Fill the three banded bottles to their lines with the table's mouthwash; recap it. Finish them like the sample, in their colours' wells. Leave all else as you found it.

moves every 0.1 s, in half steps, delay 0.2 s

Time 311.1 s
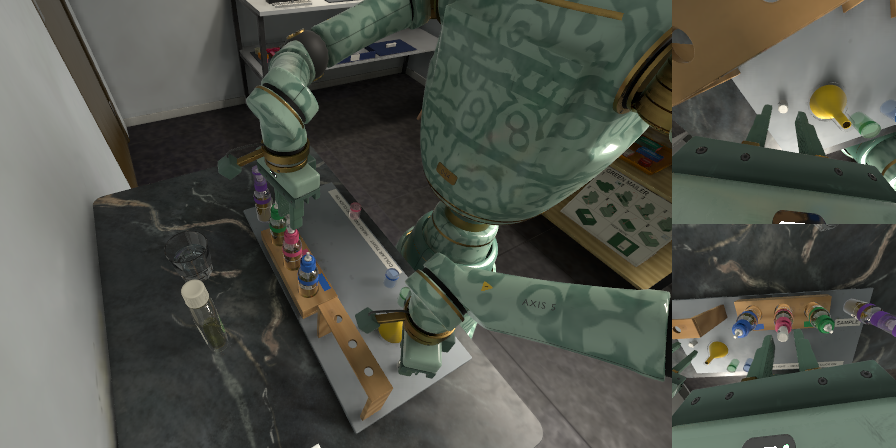C547 R487612353500600500438500578028e491570424 L539642305500600501520499598034e590546273

hold
R500500500500500500479
hold
hold
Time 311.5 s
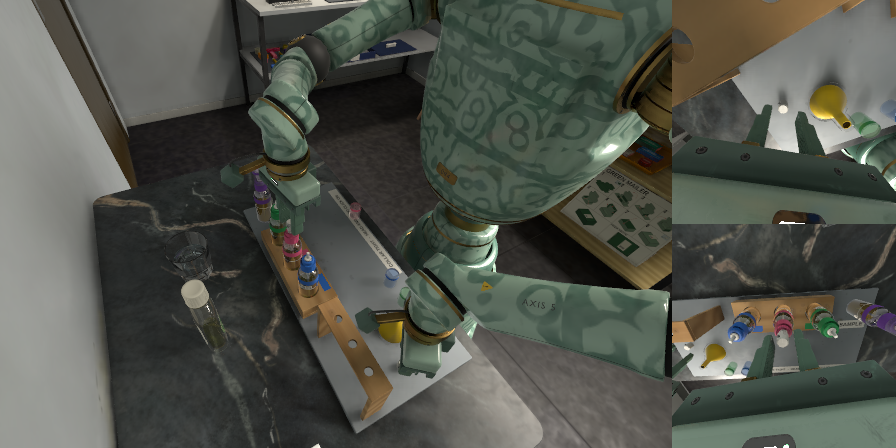C547 R487614353500600500438500578027e492571425 L539642305500600501520499598034e590546273

hold
R500498502
R500490500
R500482500
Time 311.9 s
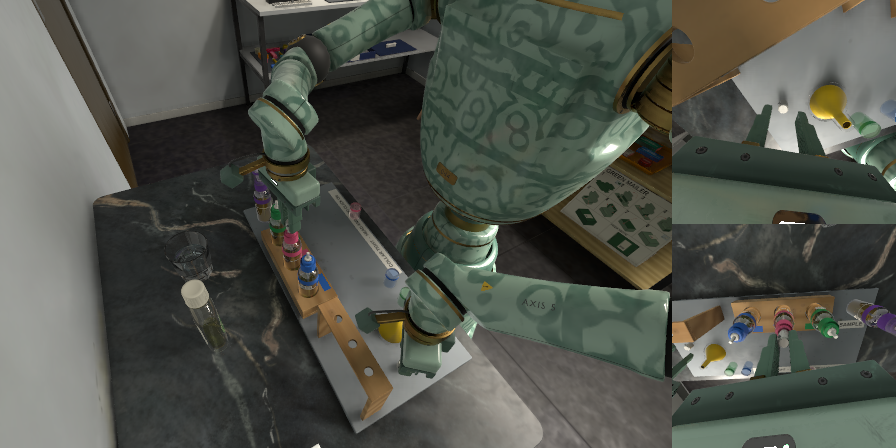C547 R487615353500600500438500578014e492571425 L539642305500600501520499598034e590546273

R502484500
hold
hold
hold
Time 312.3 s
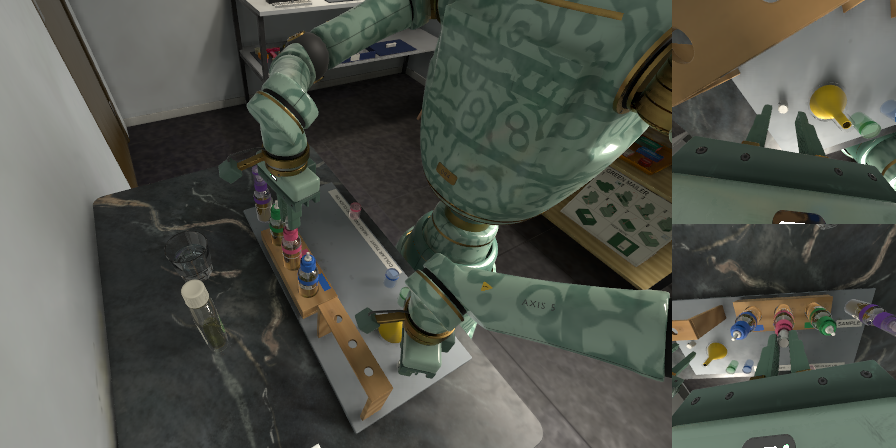C547 R487612353500600500438500578014e491569424 L539642305500600501520499598034e590546273

hold
hold
hold
hold
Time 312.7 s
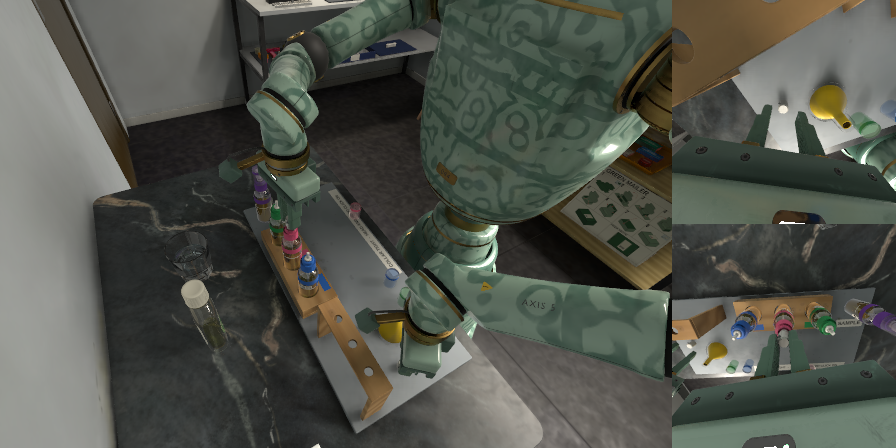C547 R487612353500600500438500578014e491569424 L539642305500600501520499598034e590546273

hold
hold
hold
hold
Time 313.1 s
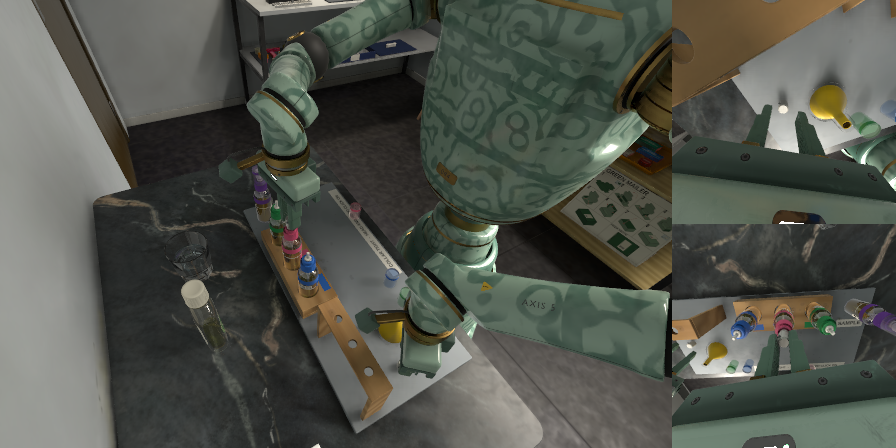C547 R487612353500600500438500578014e491569424 L539642305500600501520499598034e590546273

hold
hold
hold
hold
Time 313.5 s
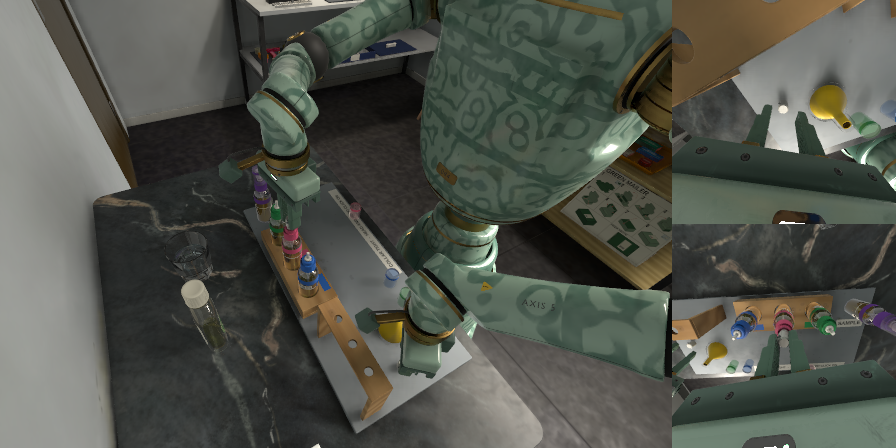C547 R487612353500600500438500578014e491569424 L539642305500600501520499598034e590546273

hold
hold
hold
hold
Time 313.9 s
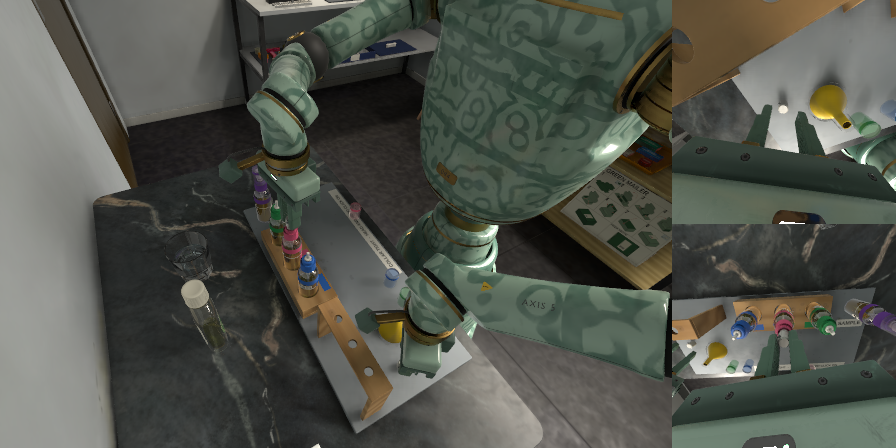C547 R487612353500600500438500578014e491569424 L539642305500600501520499598034e590546273

hold
hold
hold
hold
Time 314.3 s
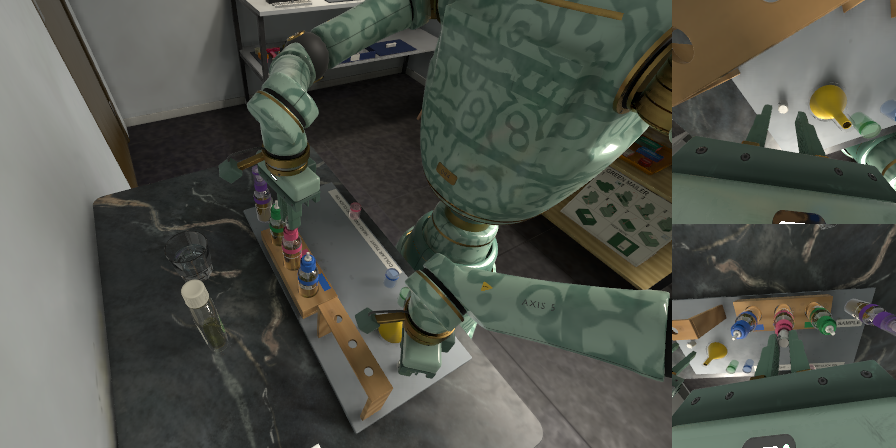C547 R487612353500600500438500578014e491569424 L539642305500600501520499598034e590546273

hold
hold
hold
hold
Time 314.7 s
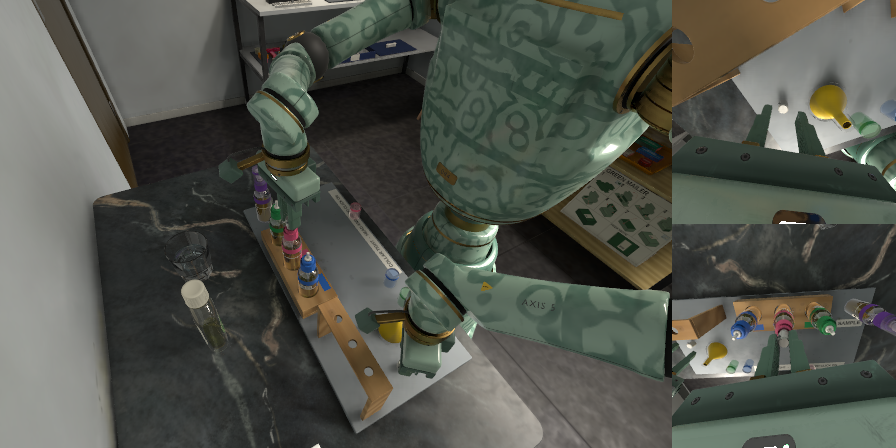C547 R487612353500600500438500578014e491569424 L539642305500600501520499598034e590546273

hold
hold
R500508502 L500516500
R500518502500500500517e508520501 L500532498
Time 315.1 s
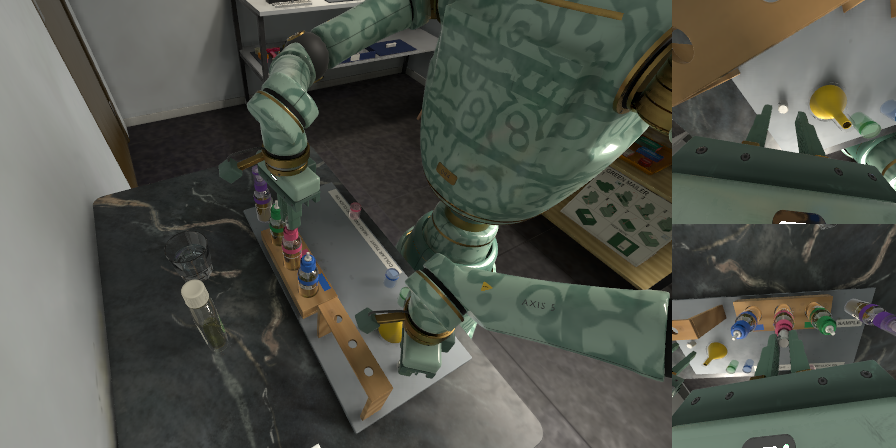C547 R487612353500600500438500578014e491569424 L539642305500600501520499598034e590546273

R500516500 L500532498
R502504500 L500522500
L500514502
hold
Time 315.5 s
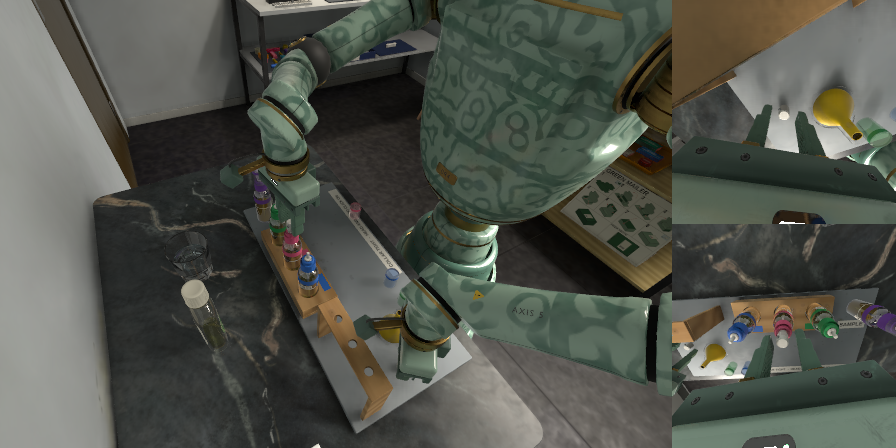C547 R487615353500600500438500578031e492572424 L539648305500600501520499598034e588550274

L500502500
hold
L502500500500500500474
hold
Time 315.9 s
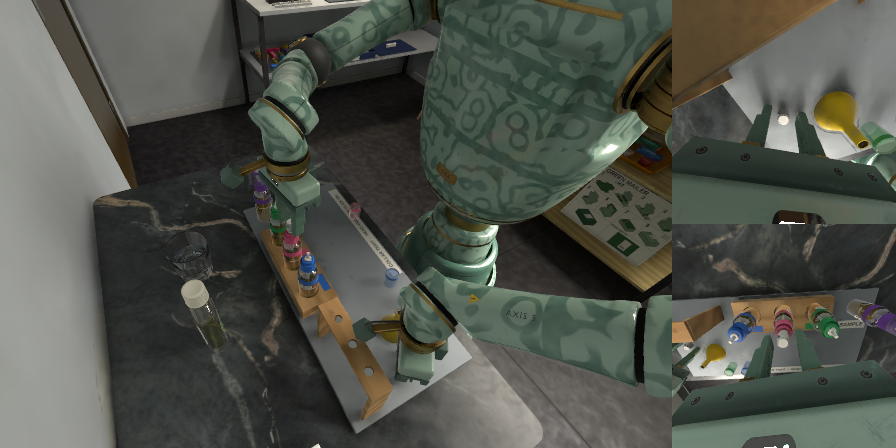C547 R487615353500600500438500578031e492571424 L539650305500600501520499598034e588550274

hold
L500498502
R500484502500500500503 L498482502
R498456502498500500500 L494456505500498500500
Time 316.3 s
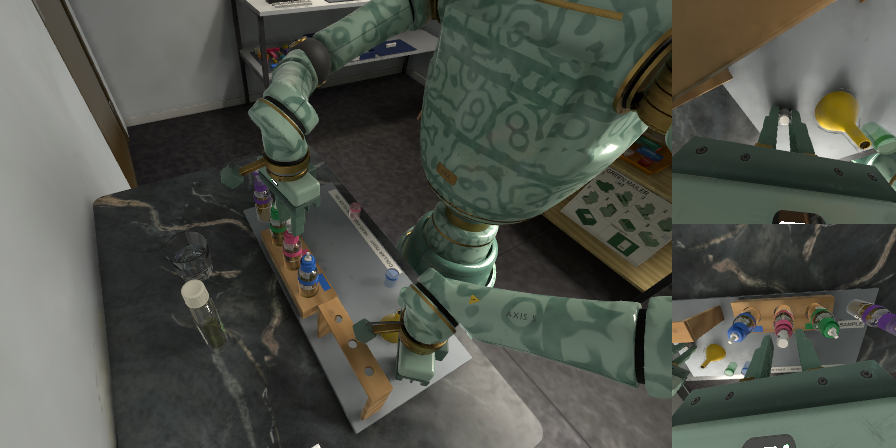C547 R487615353500600500438500578031e492571424 L539650305500600501520499598016e588550274

R493444525496498502500 L485428514500490500500
R483452560493496507500 L474410523500482500500
R470470590491494509500 L463404530500478500500e473442509
R465488601491494507500 L452408538500476500500
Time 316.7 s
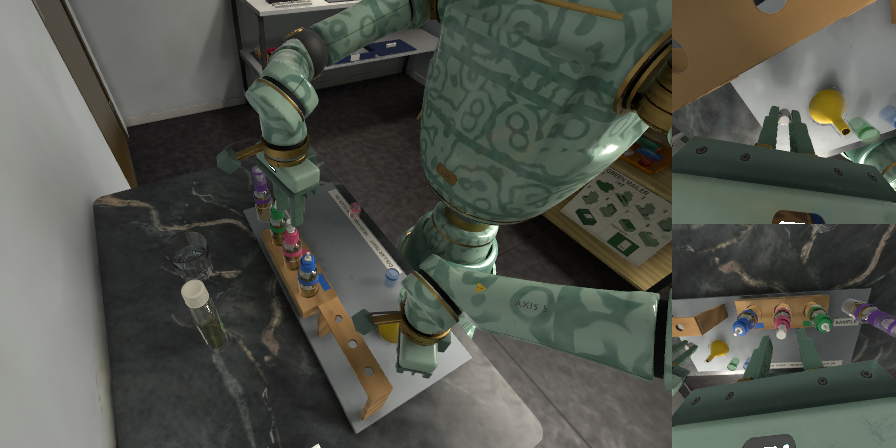C547 R486606356498600498437501578034e487566431 L537639306500600501515499599016e588543273

R465498603491494507500e493522614 L441422547500476498500
R467500602491494509500e503524614 L430440554502476498500
R466502605491494509500e511518615 L422456561502476500500
R466502605493494509500e521514616 L417468566500476502500
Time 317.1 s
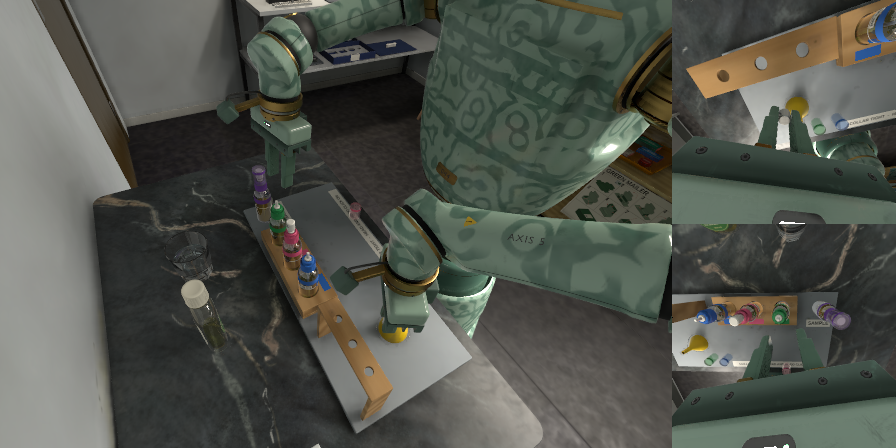C547 R479603378491599490434502575034e485570456 L526621315500600500497500600016e577532279

R469516598493494509500 L415476566500476502500
R472542586491494511500 L415478566500476502500
R479570563491494511500 L424480559500480500500
R488590532493494511500 L439484549500484500500
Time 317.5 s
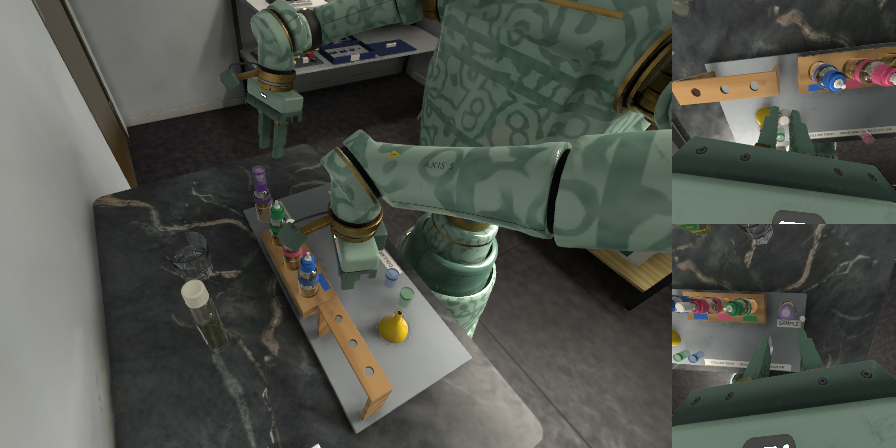C547 R472606399485597483430502572034e492574480 L508614329501600501479499598016e560529292

R495602509493494511500 L459490533500488502500
R500606500491494511500 L483496512
R500596498491494509500
R500576498493496507500
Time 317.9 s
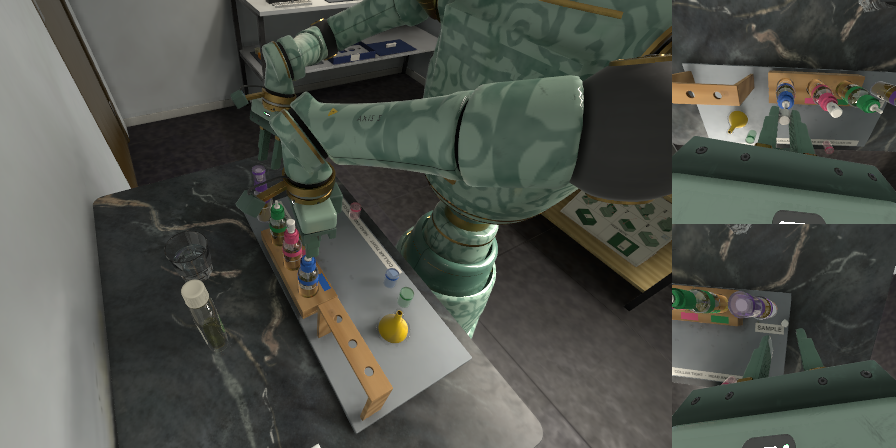C547 R469626405478595476427500568034e503585487 L496611339501600500468500595016e552529301

R502550496495498507500
R502522498
R502504500500500500500
hold
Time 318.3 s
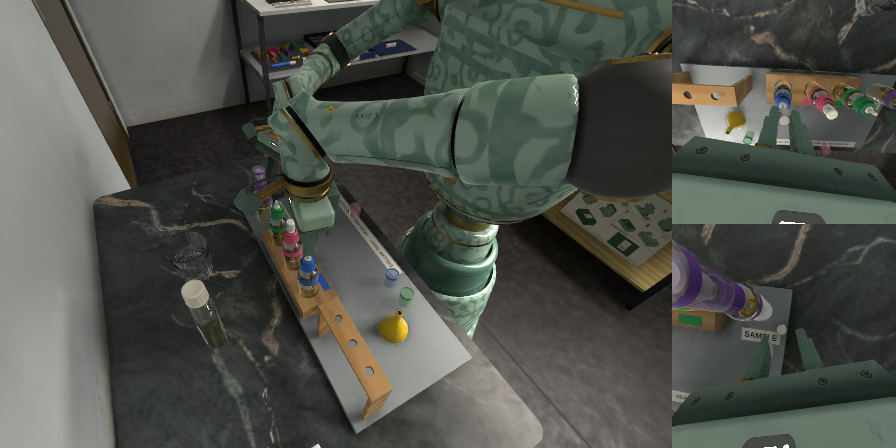C547 R469640405474592471425499566034e508589489 L496611338500600501468499595016e552529300

hold
hold
hold
hold
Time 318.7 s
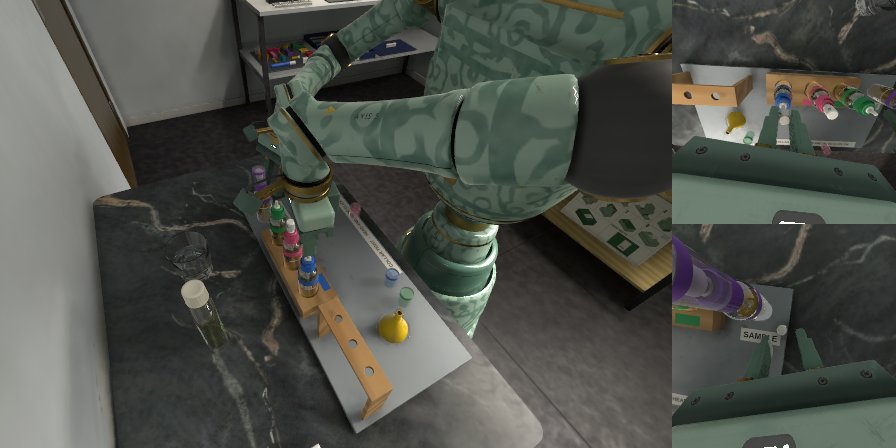C547 R469640405475592472425500566034e508589489 L496611338500600501468500595016e552529300

hold
hold
hold
hold
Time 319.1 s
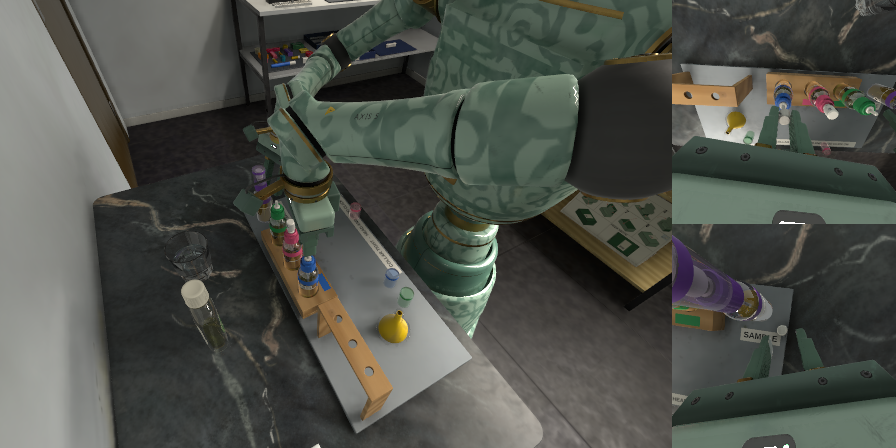C547 R469640405475592472425500566034e508589488 L496611338500600501468500595016e552529300

hold
hold
hold
hold
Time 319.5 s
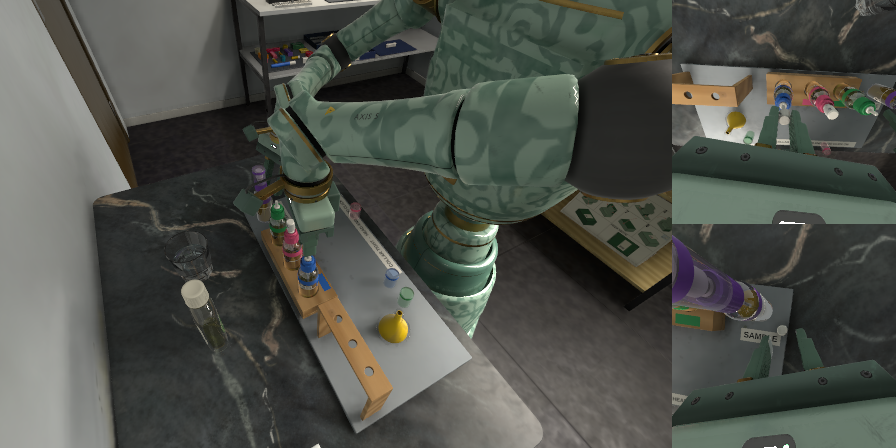C547 R469640405475592472425500566034e508589488 L496611338500600501468500595016e552529300

hold
hold
hold
L502508500
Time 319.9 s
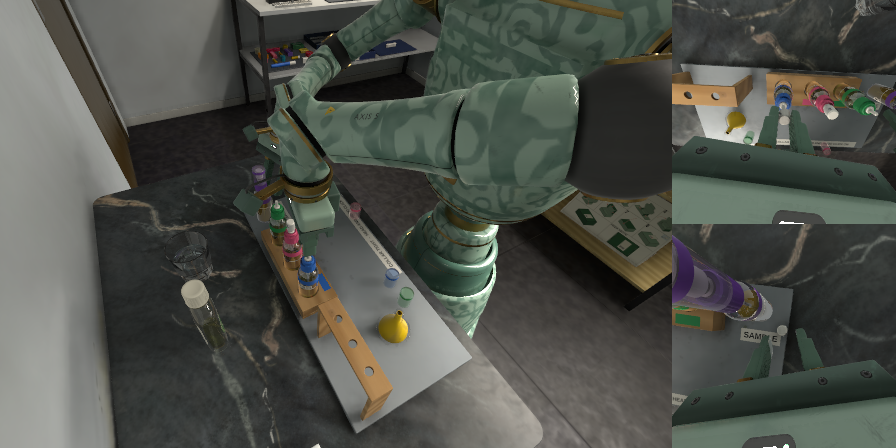C547 R469640405475592472425500566034e508589488 L496611338500600501468500595016e552529300

L502516498
L502520498
L500516500
L500510502
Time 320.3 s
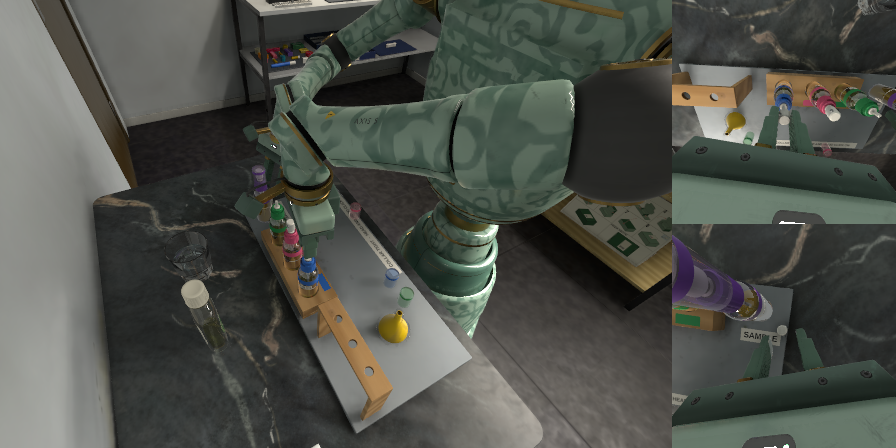C547 R469640405475592472425500566034e508589488 L497614338500600501468500595016e552531300

hold
hold
L502498500
hold
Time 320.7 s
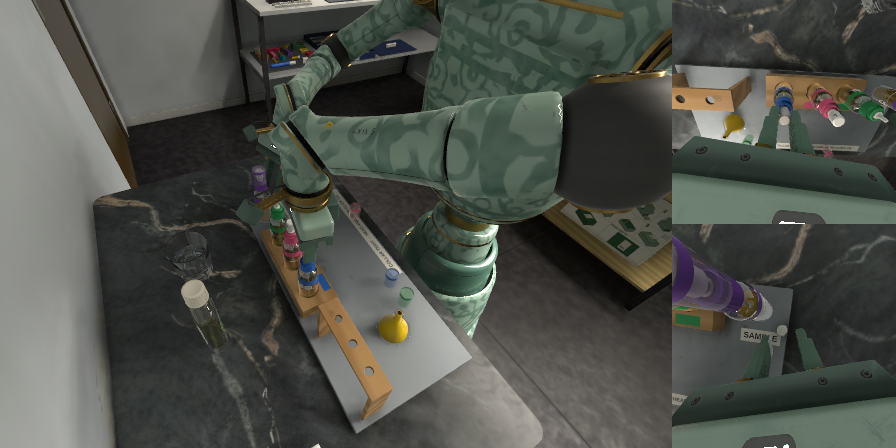C547 R469640405475592472425500566034e508589488 L496616338500600501468500595016e552532300

hold
hold
L500506500
L500514500
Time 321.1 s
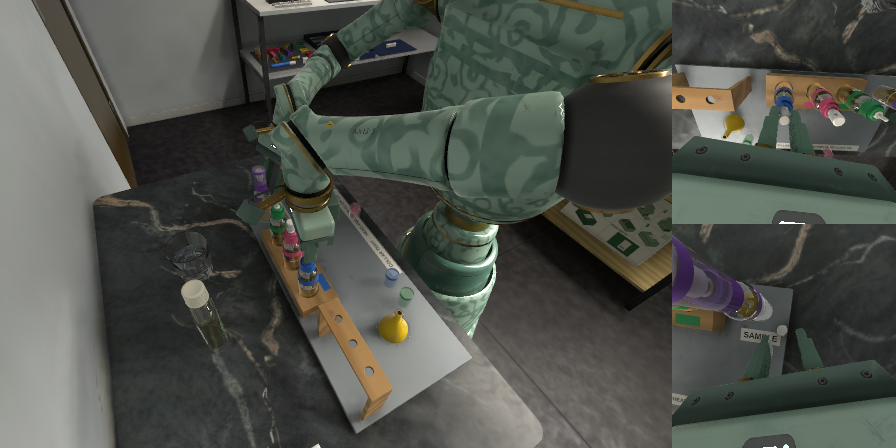C547 R469640405475592472425500566034e508589488 L497615338500600501468499595016e552531300

L502520500
L502526500
L502532500
L502536500
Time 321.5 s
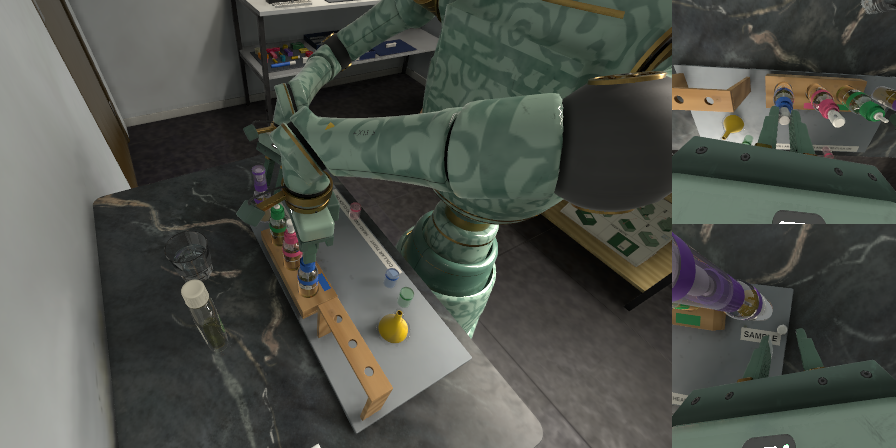C547 R469640405474592472425499566034e508589488 L496616338499600501468499595016e552532300

hold
L504518500
L504504500
L504488500
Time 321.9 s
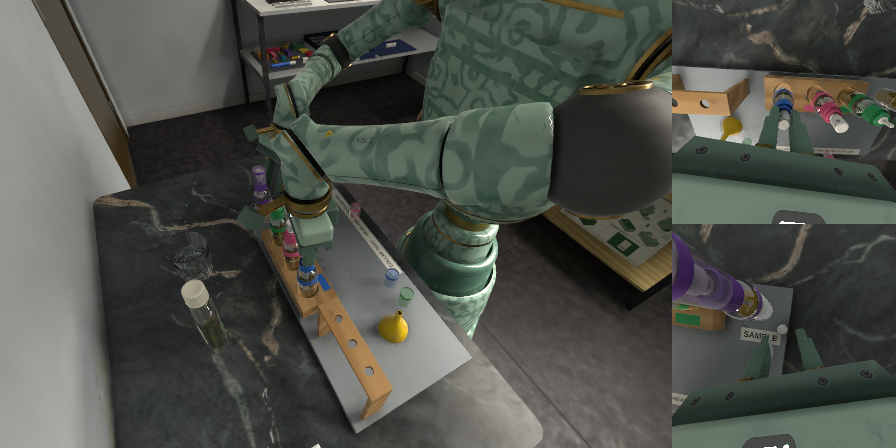C547 R469640405475592472425500566034e508589488 L496618338499600500468499595015e551534301

L502472500
L502462502
L502474502
hold
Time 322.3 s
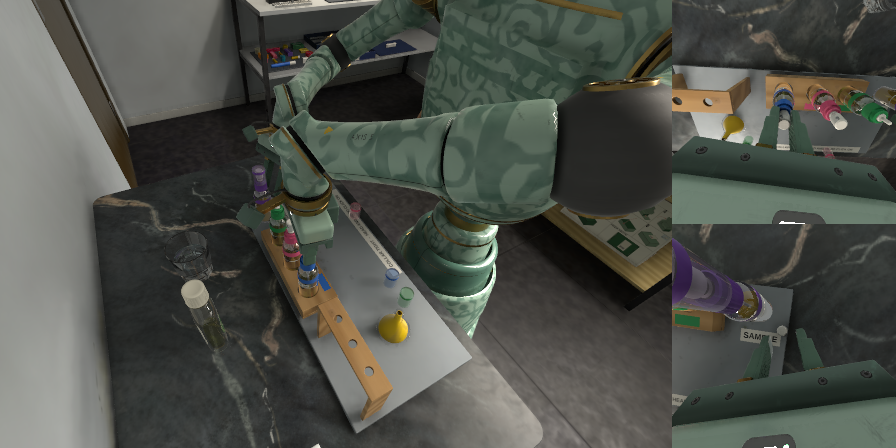C547 R469640405475592472425500566034e508589488 L496615338500600501468499595015e552531300

hold
hold
hold
hold
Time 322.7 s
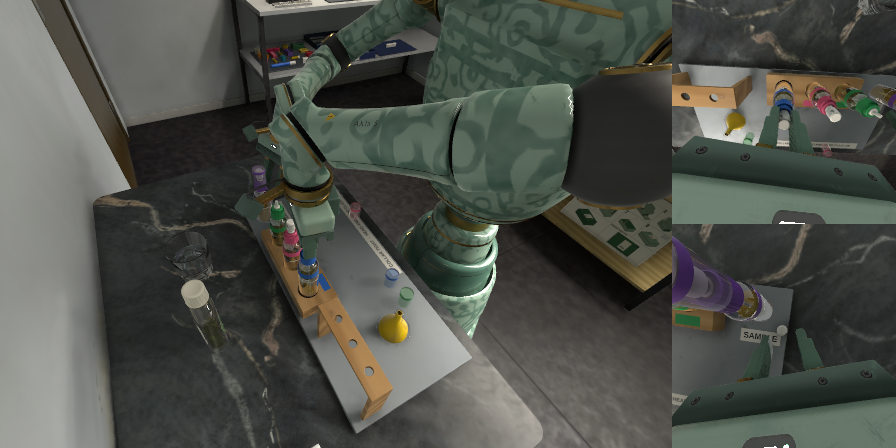C547 R469640405475593472425500566034e508589488 L497613338500600501468499595015e552530300

hold
hold
hold
hold
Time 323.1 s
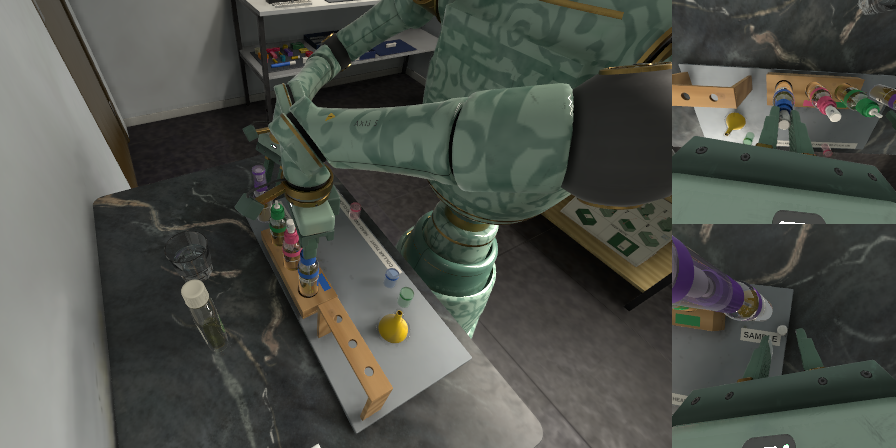C547 R469640405475592472425500566034e508589488 L497613338500600501468500595015e552530300

hold
hold
hold
hold
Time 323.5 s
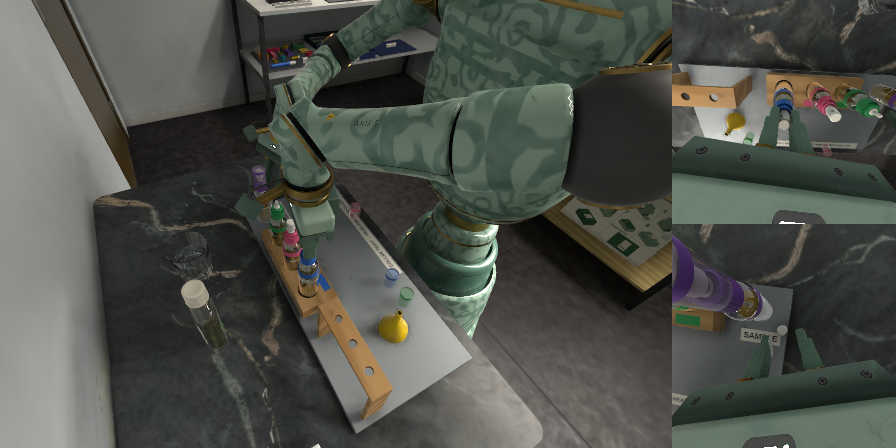C547 R469640405475592472425500566034e508589488 L497613338500600501468500595015e552530300

hold
hold
hold
hold
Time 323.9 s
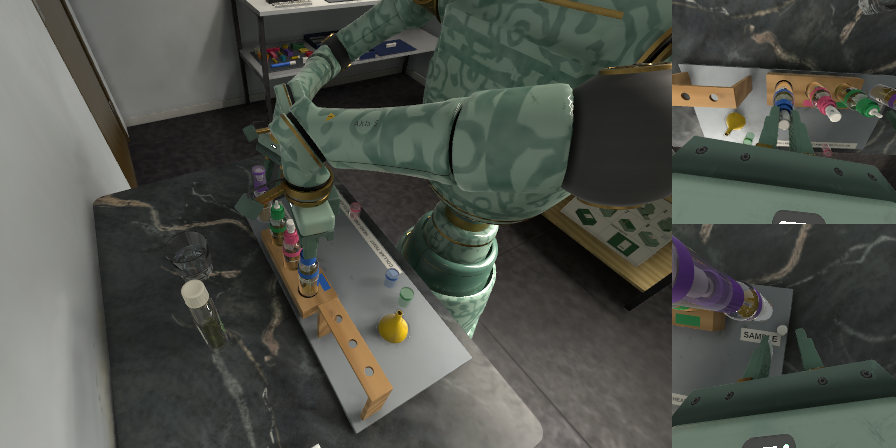C547 R469640405475592472425500566034e508589488 L497613338500600501468500595015e552530300

L500492500
L500486500
hold
hold
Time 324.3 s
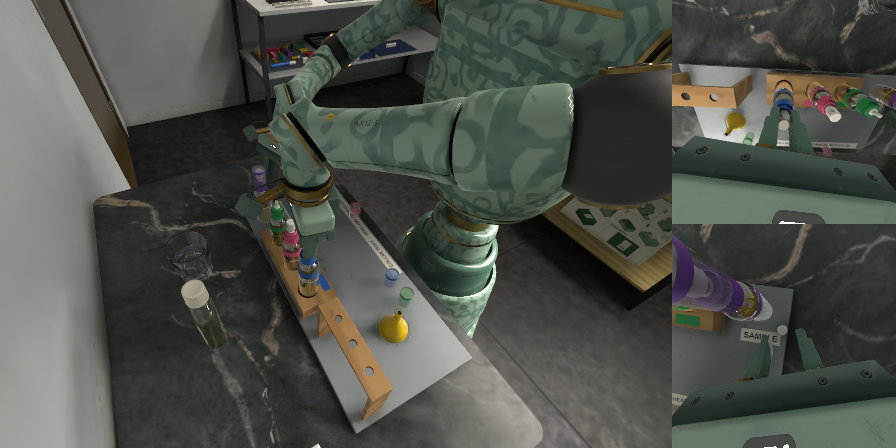C547 R469640405475592472425500566034e508589488 L496612338500600501468500595015e553529300

L502498500
hold
hold
hold
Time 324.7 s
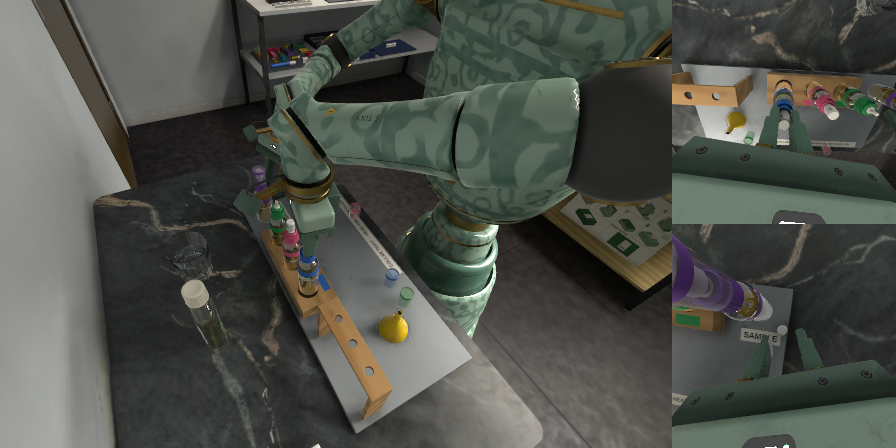C547 R469640405475592472425500566034e508589488 L497611338500600501468500595015e553529300

hold
hold
hold
hold
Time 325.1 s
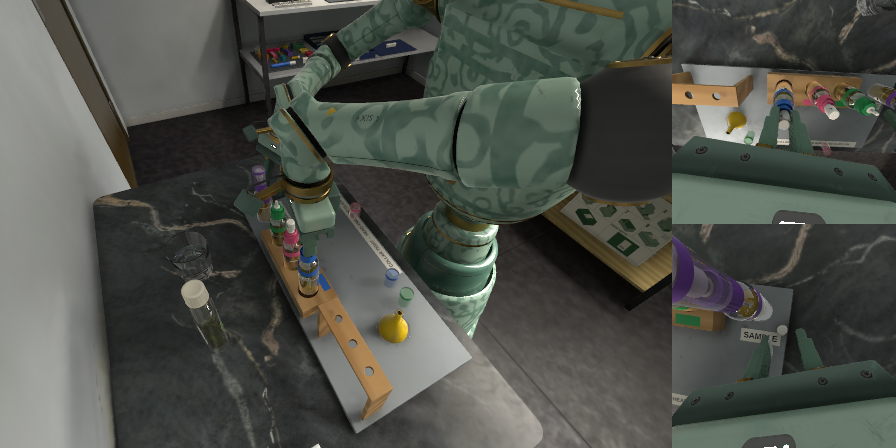C547 R469640405475592472425500566034e508589488 L497611338500600501468500595015e553529300

hold
hold
hold
hold
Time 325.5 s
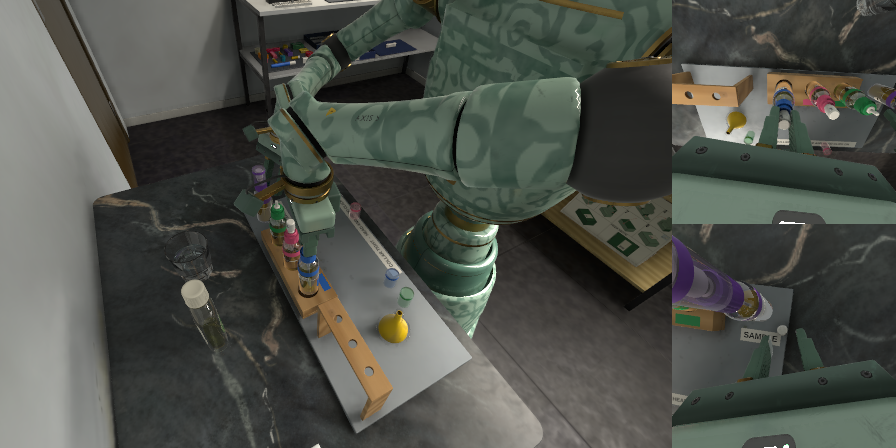C547 R469640405475592472425500566034e508589488 L497611338500600501468500595015e553529300

hold
hold
hold
hold
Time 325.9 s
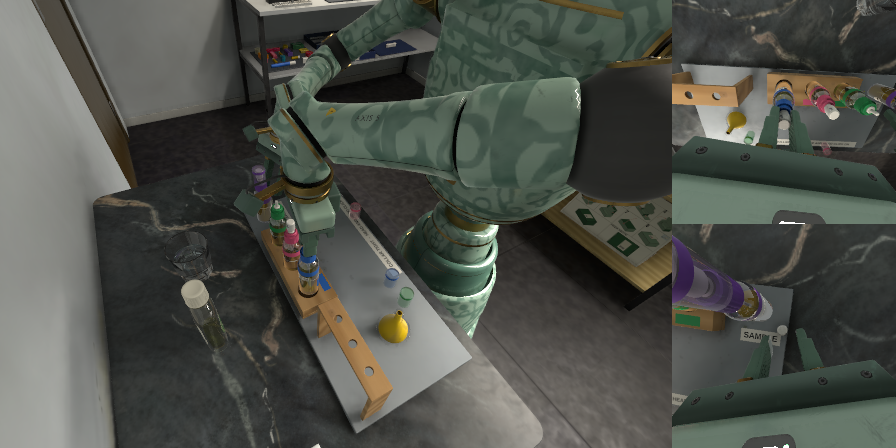C547 R469640405475592472425500566034e508589488 L497611338500600501468500595015e553529300

hold
hold
hold
hold
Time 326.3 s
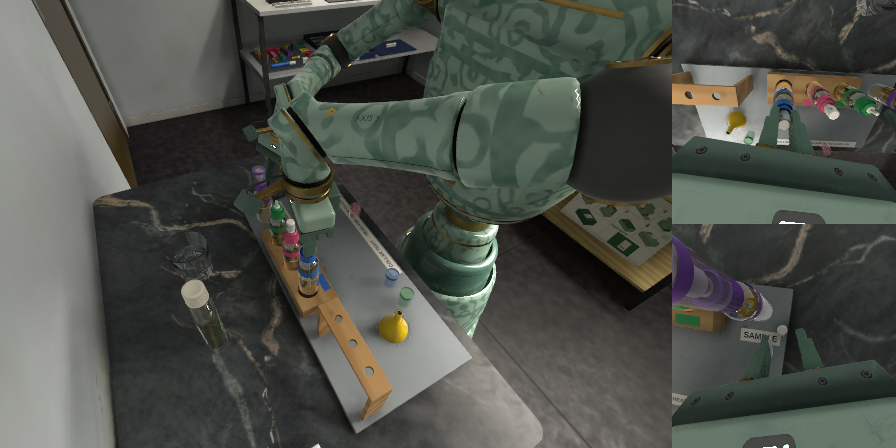C547 R469640405475592472425500566034e508589488 L497611338500600501468500595015e553529300

hold
hold
hold
hold
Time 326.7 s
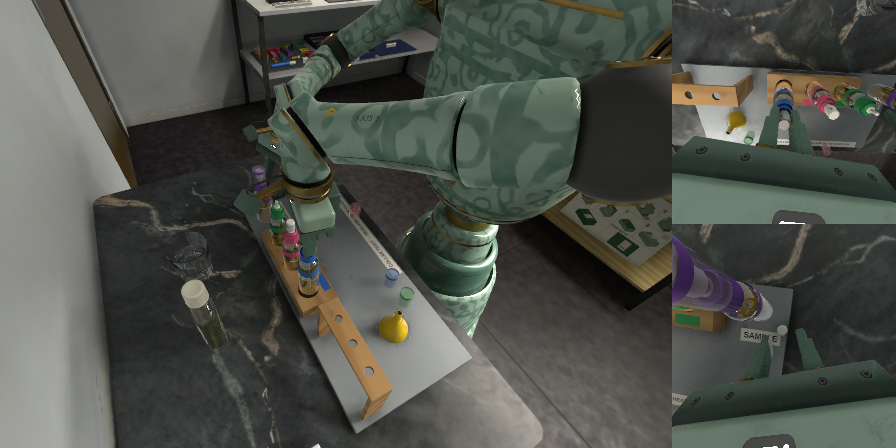C547 R469640405475592472425500566034e508589488 L497611338500600501468500595015e553529300

hold
hold
hold
hold
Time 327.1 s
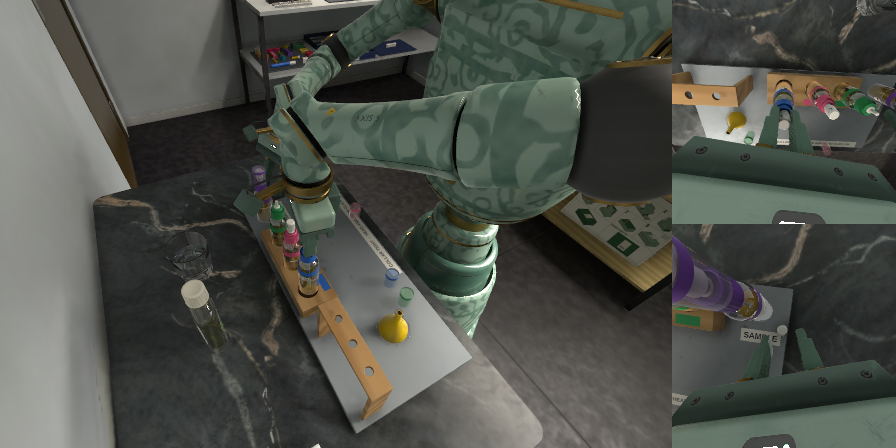C547 R469640405475592472425500566034e508589488 L497611338500600501468500595015e553529300

hold
hold
hold
R499516494 L500516500
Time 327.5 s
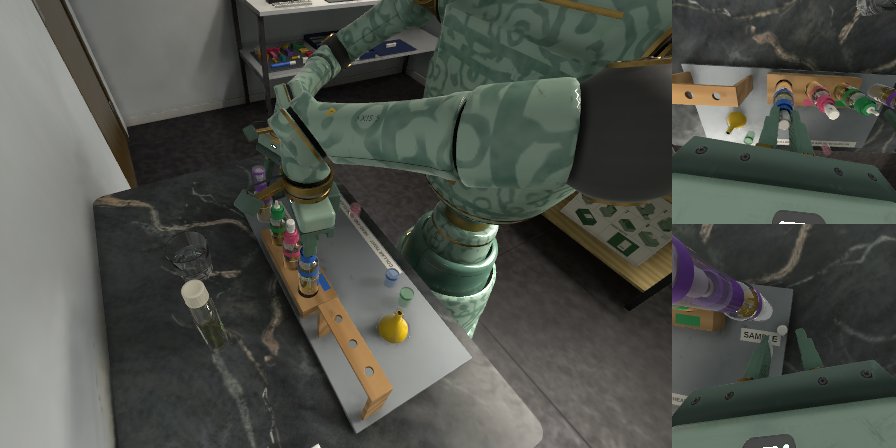C547 R469640405475592472425500566034e508589488 L497611338500600501468500595015e553529300

R497532488 L500530500500500500517
R494534487 L500524500
R495524493
R498514496
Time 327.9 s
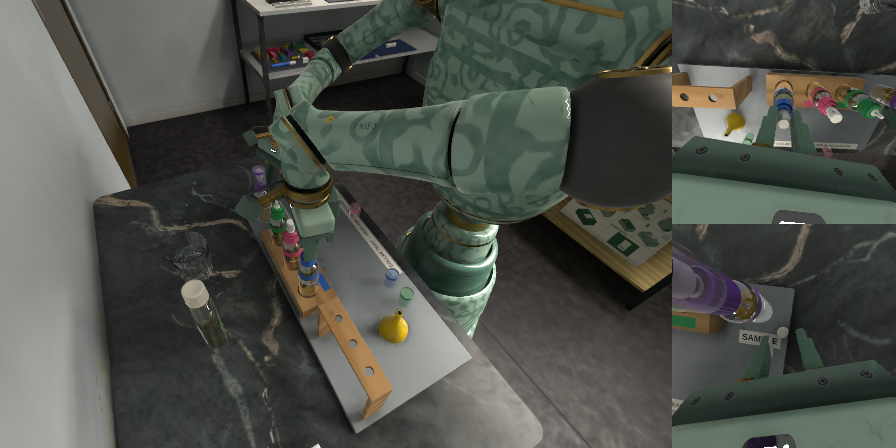C547 R468645403475593472425500566034e508592486 L496615338500600501468500595032e552532300

R500506498
hold
R500500500
R500500500500500500473
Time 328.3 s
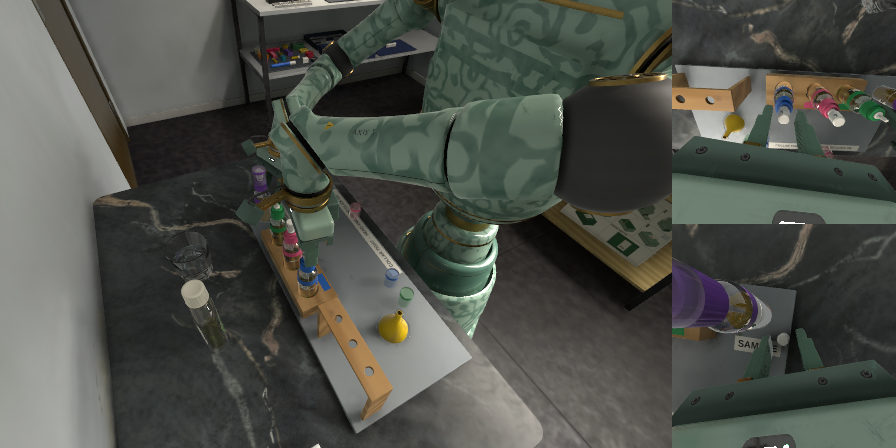C547 R467648402475593472425500566034e509593485 L496616338500600501468500595032e552532300

hold
hold
hold
R500494502 L504498502500500500513
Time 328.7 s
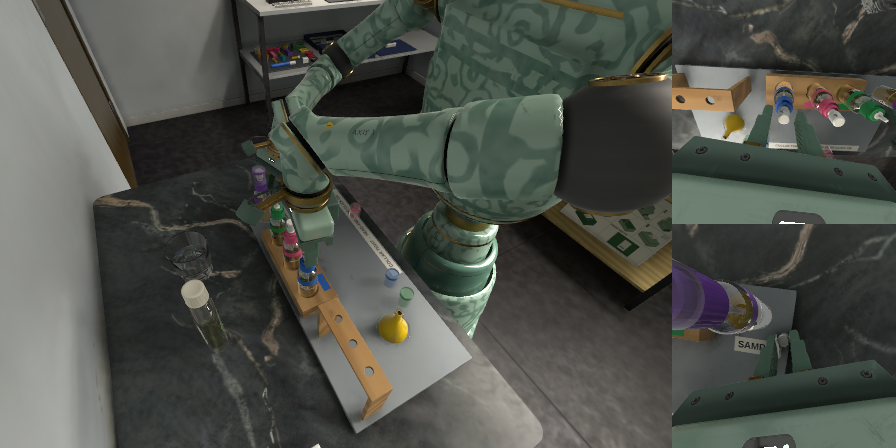C547 R467648402475593472425500566014e509593485 L496616338500600501468499595032e552532300

R500472502 L512486503
R500446500 L525480507500504500500
R502422500 L552502512500514500500
R502406500 L574532518500524500500e521498475
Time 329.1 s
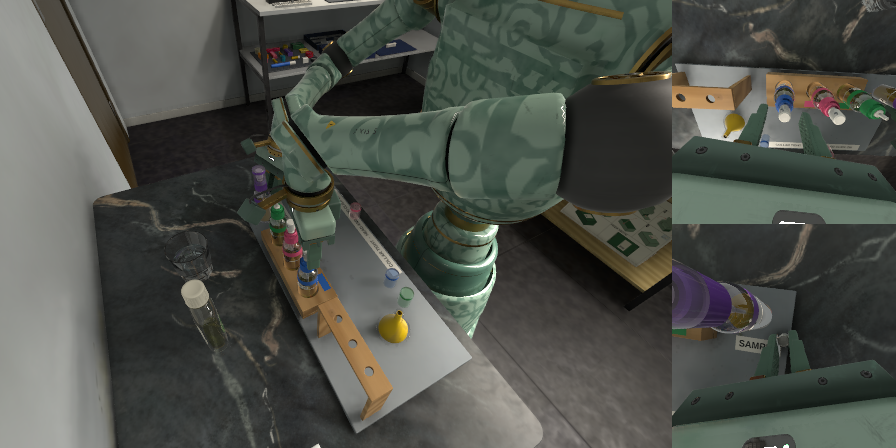C547 R467644403475592472425500566014e507591486 L498614338500600501469499595045e553530299

R500398500 L583548519500530500500
R502398498e469468495 L583550519500532500500
R503400492 L583552521500532500500
R507406477 L583554519500530500500
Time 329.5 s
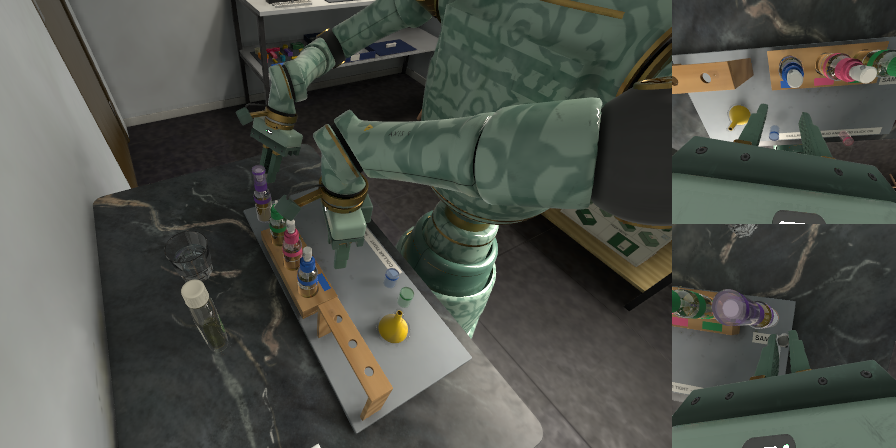C547 R467624402474592472425499566014e501584486 L514621342500600500487500599045e557532294

R514424450 L581552519500530498500
R524448425 L579550519500528498500
R528474412 L564542515500524500500
R529492406 L548530513502518500500
